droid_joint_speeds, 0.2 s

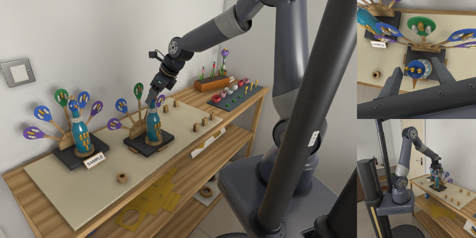R joints -32 26 95 19 32 -35, 471 308 237, 30 40 -87, 80 -60 0, 60. Torso joints 532. Base. Camera -302 481 625, 80 -29 -52, -33 -94 2

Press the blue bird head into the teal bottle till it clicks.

[0.02, -0.09, 0.02, -0.03, 0.07, 0.02, 0.46, 0.000, 0.000, 0.000, 0.00]
